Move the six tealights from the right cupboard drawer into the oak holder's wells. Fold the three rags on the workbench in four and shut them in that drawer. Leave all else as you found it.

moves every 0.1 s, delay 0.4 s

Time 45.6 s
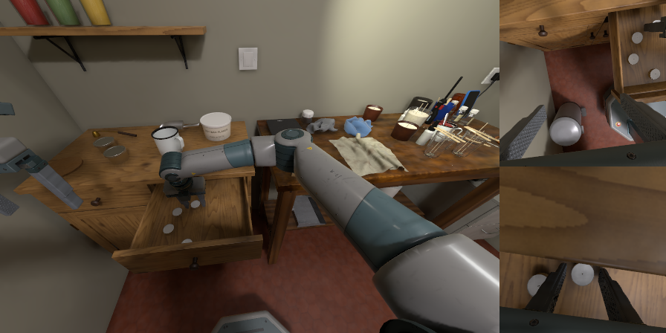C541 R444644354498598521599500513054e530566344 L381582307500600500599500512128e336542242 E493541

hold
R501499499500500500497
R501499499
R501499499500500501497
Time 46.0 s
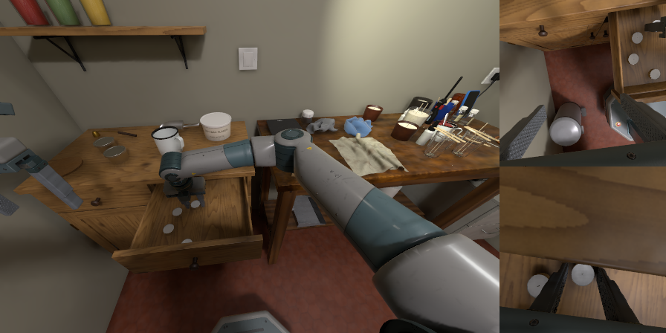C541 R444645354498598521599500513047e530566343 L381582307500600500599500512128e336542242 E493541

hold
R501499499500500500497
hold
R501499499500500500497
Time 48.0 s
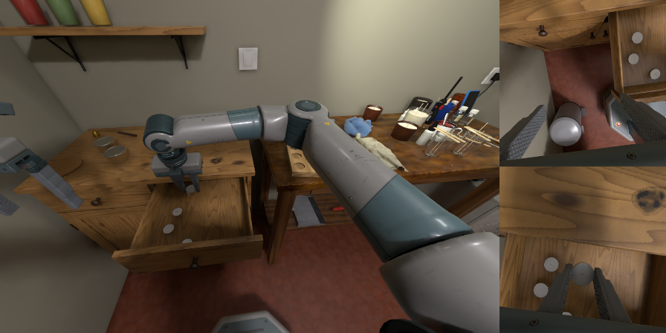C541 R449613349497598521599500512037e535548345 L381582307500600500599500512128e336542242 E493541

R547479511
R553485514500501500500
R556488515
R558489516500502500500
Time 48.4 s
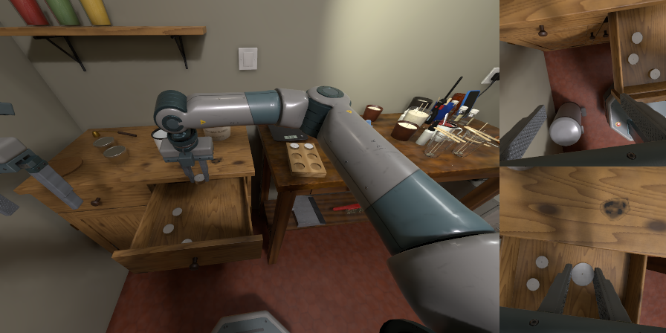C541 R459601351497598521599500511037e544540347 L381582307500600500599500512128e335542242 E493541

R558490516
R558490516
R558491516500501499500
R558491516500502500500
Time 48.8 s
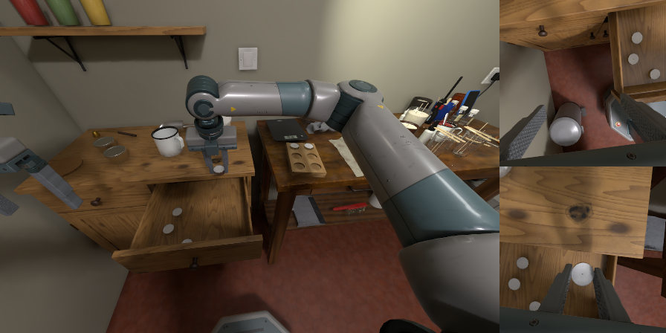C541 R476596356498598521600500509037e560537347 L381582307500600500599500512128e335542241 E493541

R558492516
R559494516
R559497516500501499500
R559499516500502499500
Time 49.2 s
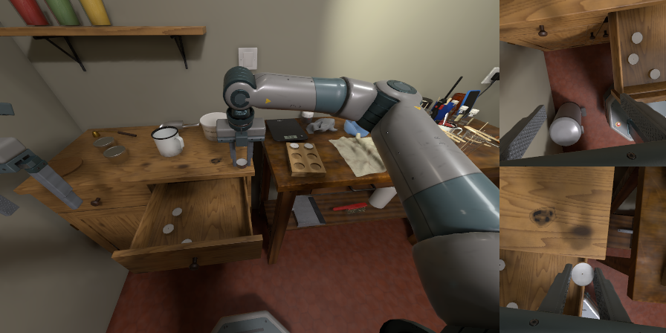C541 R493593361498598521600500508037e579537346 L381582307500600500599500512128e335543241 E493541

R558500516
R558500516
R558501516500501500500
R558501516
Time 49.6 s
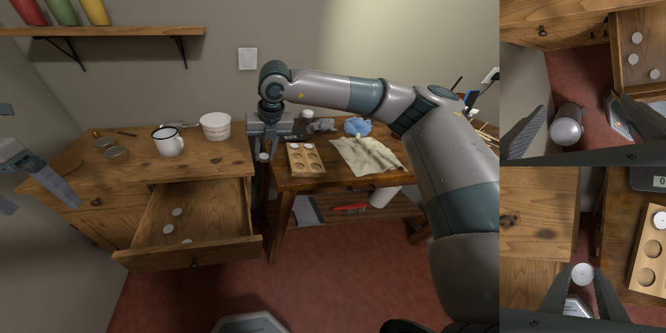C541 R515591368498598521600500506037e597538341 L380582307500600500599500512128e335543241 E493541

R558501516500502500500
R556501515
R552502515
R544504514500501499500e522502483
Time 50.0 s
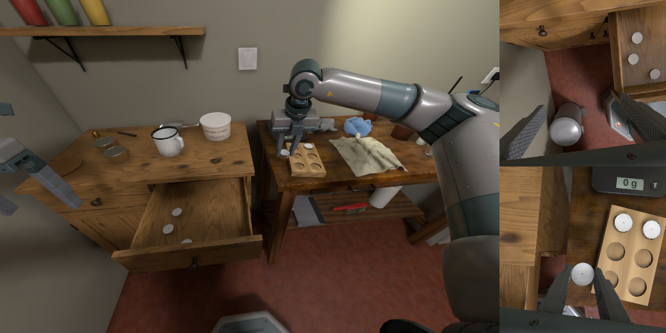C541 R534592373499598521600500505037e613541334 L380582307500600500599500512128e335543241 E493541

R536506514e515503488
R529508513e511503491
R523508511
R515506507
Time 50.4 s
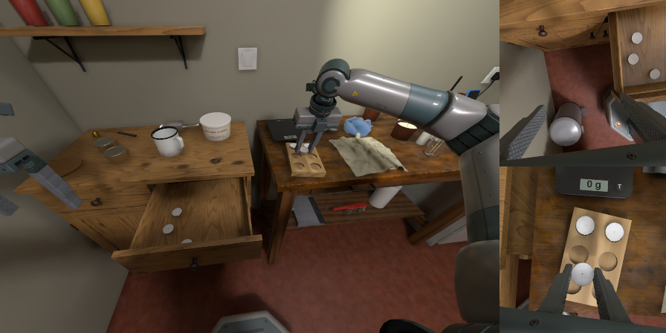C541 R552593379499598521600501504037e625543326 L380582307500600500599500512128e335543241 E493541

hold
hold
hold
hold
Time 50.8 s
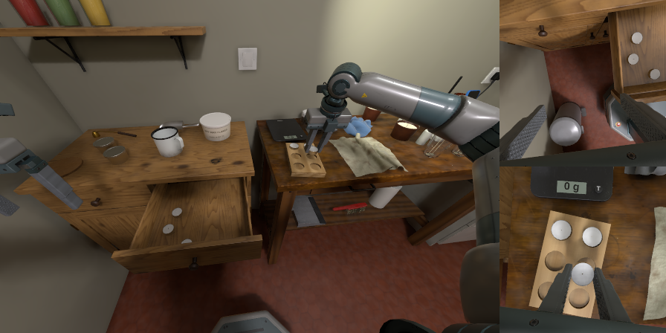C541 R562596384499598521600500503037e630545321 L380582307500600500599500512128e335543241 E493541

R501503500
R500507500
R500511501
R500511501
R500510500
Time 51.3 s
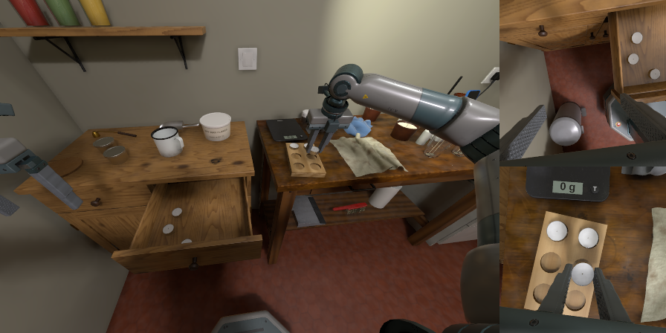C541 R563596384500598521600500503037e631545321 L380582307500600500599500512128e335543241 E493541

R500508500
R501507499
R501506499
R501504499
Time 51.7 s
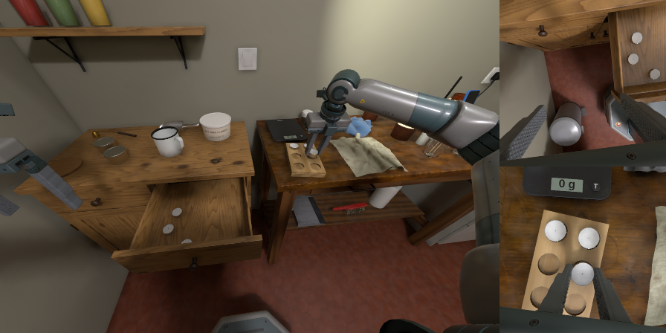C541 R563600385500598521600500503037e631547321 L380582307500600500599500512128e335543241 E493541

hold
hold
R500501499500500500511
hold
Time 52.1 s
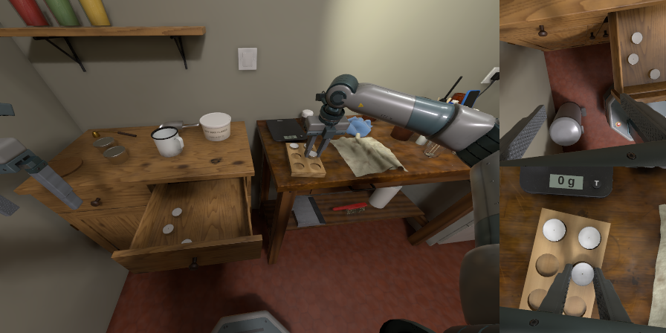C541 R563602385500598521600500503037e631548321 L380582307500600500599500512128e335543241 E493541

R500501499
hold
hold
hold
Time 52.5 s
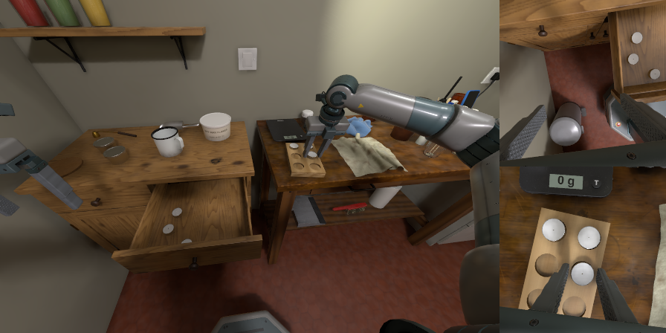C541 R563602385499598521600500503048e631548321 L380582308500600500599500512128e335543241 E493541

R497487497
R491475494500500500503
R479471487
R466477480499499500500
R455487474498498500500
R448493471498498500505
R446497469498498500500e469492522
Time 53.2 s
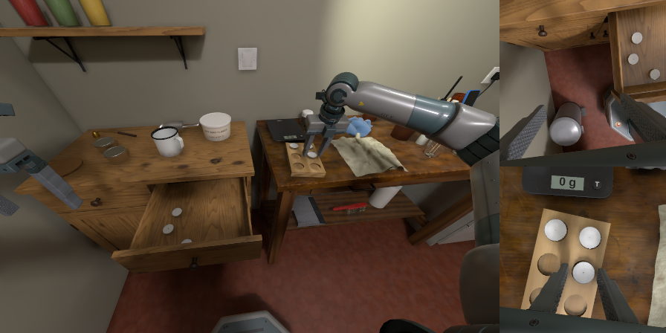C541 R562599384500598521600500503051e631547321 L380582307500600500599500512128e335543241 E493541

R445497468498498500500
R445498468
R444498470498498500500
R443500474
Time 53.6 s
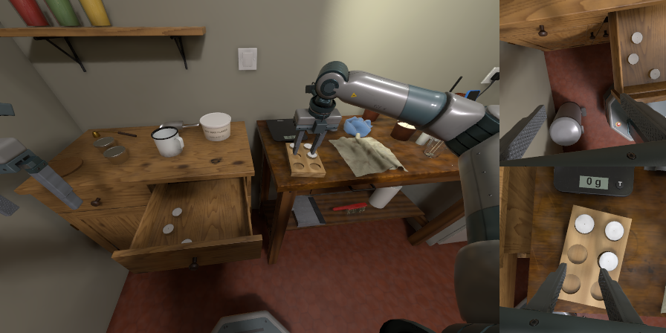C541 R549594377499598520600500504056e624544327 L380582307500600500599500512128e335543241 E493541

R443502478498499501503
R443503481498499501500
R443504483498499501500
R442504484e444498518
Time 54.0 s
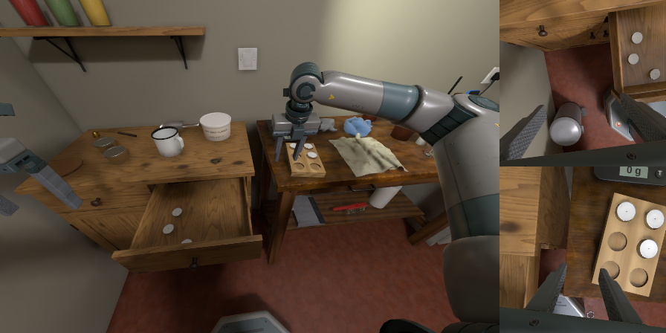C541 R530593367499598518600499506056e612541334 L380582307500600500599500512128e335543241 E493541

R442504485499499500500e444496515
R442504485499498500500
R443504485
R443504485499498501500
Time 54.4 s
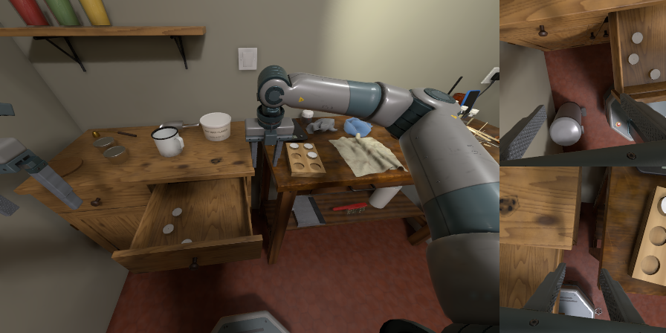C541 R510594360499599516600500507059e595540342 L380582307500600500599500512128e335543241 E493541

R443503485499499501500
R442504485499499501500
R442504485499499501500
R442504485499499501500
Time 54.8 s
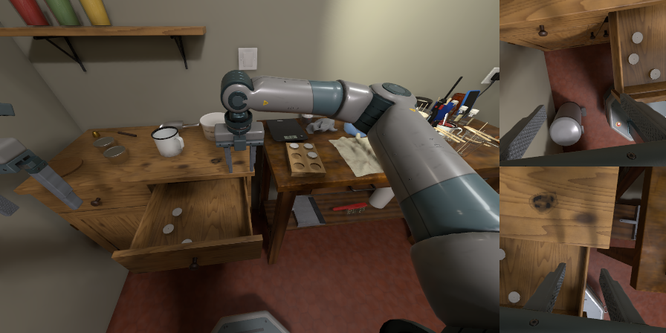C541 R490596355500599514600499509059e575538346 L381582307500600500599500512128e335543241 E493541

R442503485499499501500
R442503485499499500500
R443504485499499500500
R445507486499498500500
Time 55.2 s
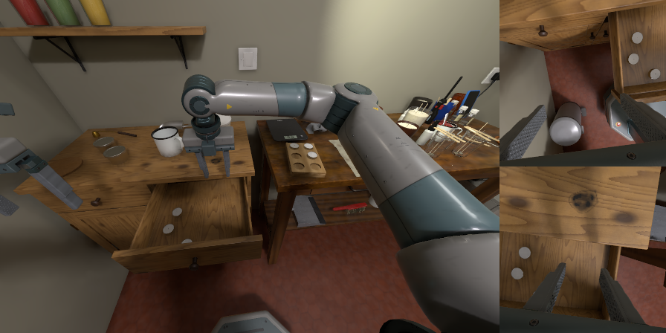C541 R471597350499599513599500510059e556539347 L381582307500600500599500512128e335543241 E493541

R449513487
R457524491500499501500
R465536494
R473546498
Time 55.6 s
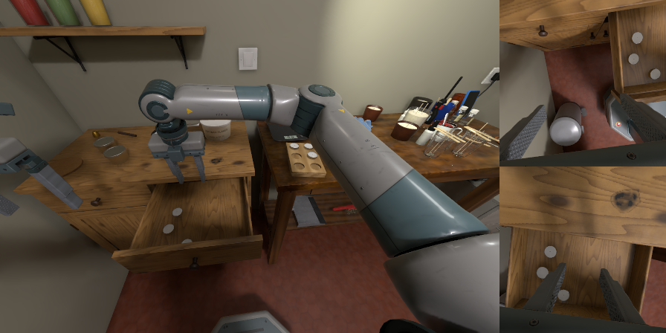C541 R451599346500599511599499511059e536539345 L381582307500600500599500512128e335542241 E493541

R479552500
R486553501
R492552502
R496550503
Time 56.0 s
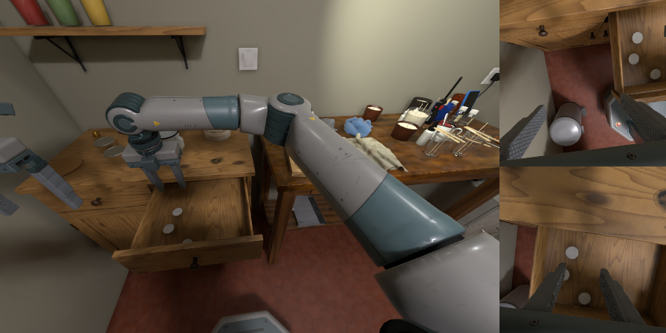C541 R435606342500600510599499512059e521543341 L381582307500600500599500513128e336542242 E493541

R498546504
R500532503
hold
hold
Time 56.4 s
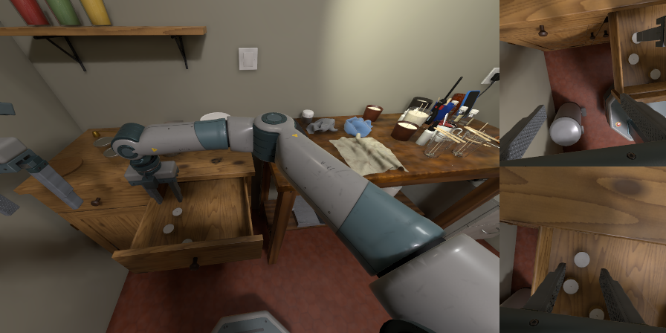C541 R429624343499600510599499512059e515554338 L381582307500600500599500512128e336542242 E493541

hold
hold
hold
hold
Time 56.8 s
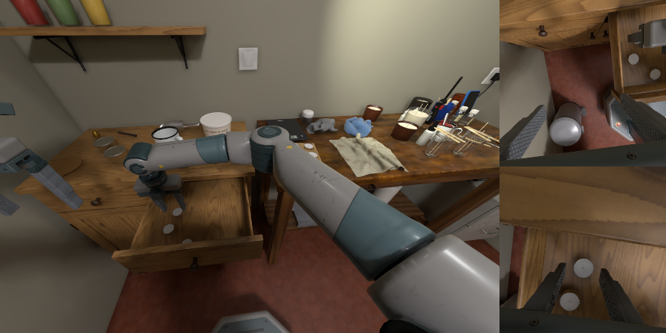C541 R428636344499599510599500513059e514561338 L381582307500600500599500512128e336542242 E493541

R502498500
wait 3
R501507500500500500497
R501515500
R502521501
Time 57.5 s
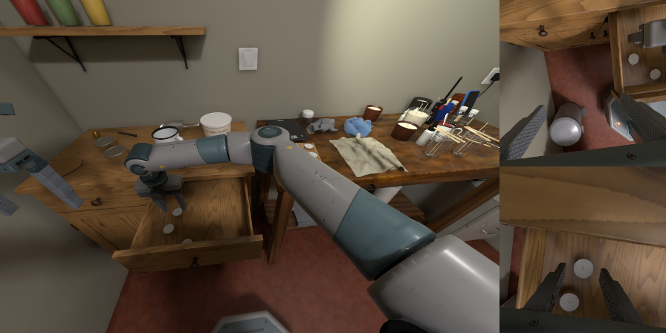C541 R428637344499599510599500513059e514561338 L381582307500600500599500513128e336542242 E493541

R502521501
R502515501
hold
hold
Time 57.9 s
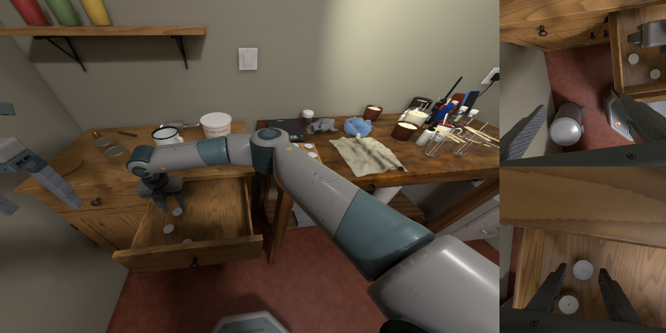C541 R428640344499599510599500513056e514562338 L381582307500600500599500512128e336542242 E493541

R501500499500500500497
hold
R501499499500500500497
hold
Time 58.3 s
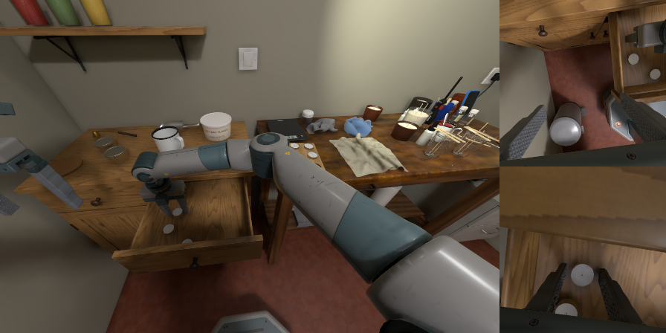C541 R429644345499599510599500513056e514566337 L381582307500600500599500512128e336542242 E493541

R501498499500500501497
hold
R501499499500500500497
hold
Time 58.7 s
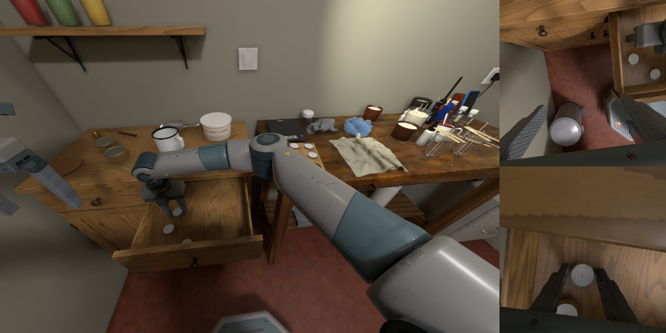C541 R429645345499599510599500513050e514566337 L381582307500600500599500512128e336542242 E493541

R501499499500500500497
hold
R501499499500500500497
hold
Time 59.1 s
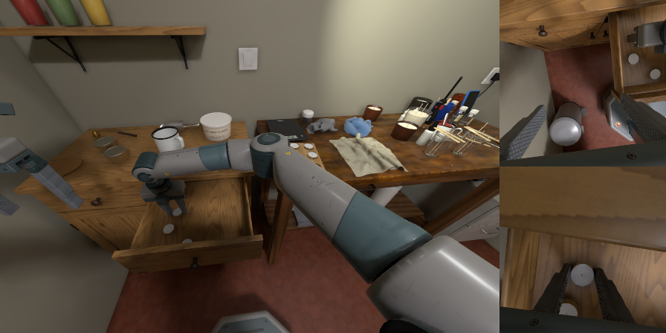C541 R429645345499599510599500513044e514566337 L381582307500600500599500512128e336542242 E493541

R501499499500500500497
hold
hold
hold
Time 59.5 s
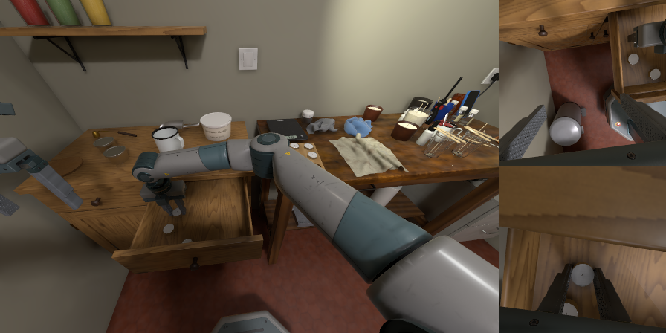C541 R429645345499600510599500513038e514566337 L381582307500600500599500512128e336542242 E493541

R501481498
R502464496
R502449494
R503445494
R504446494
R506448496
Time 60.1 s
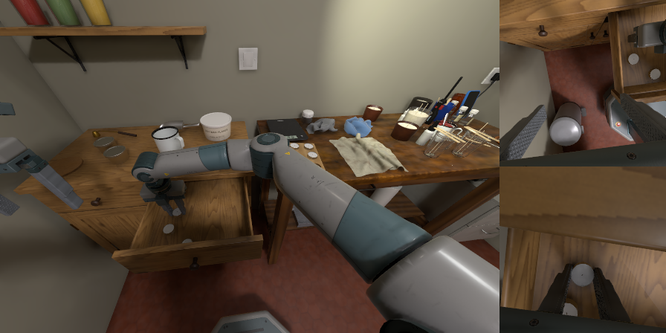C541 R429644345499600510599500513037e514565337 L381582307500600500599500512128e336542242 E493541

R512452498
R519455500500501500500
R525459502
R528462503
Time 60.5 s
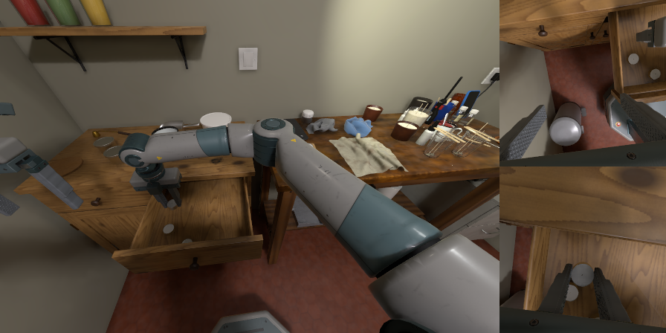C541 R429626343499599510599500513037e516555339 L381582307500600500599500512128e336542242 E493541

R531465505500501500500
R535467507
R541473511500502500500
R548479514
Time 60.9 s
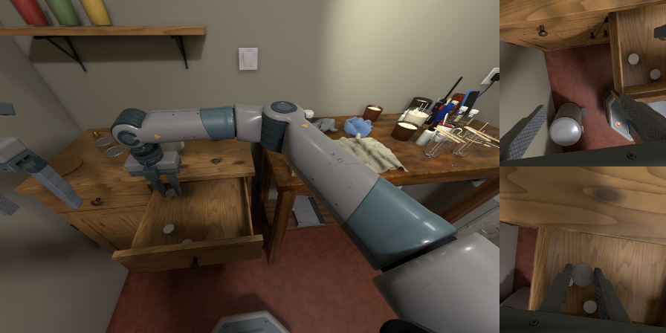C541 R434611343498599510599500512037e521546341 L381582307500600500599500512128e336542242 E493541

R553485517
R557488519499501499500
R558490520499502499500
R559490520
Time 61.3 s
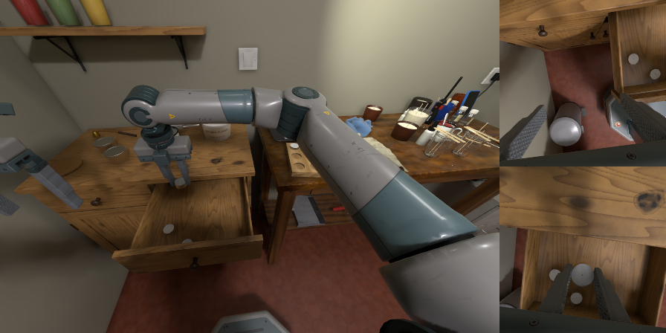C541 R445600346498599510599501511037e531539344 L381582307500600500599500512128e336542242 E493541

R559490520
R559490520500501500500
R558491520
R558492520500502500500
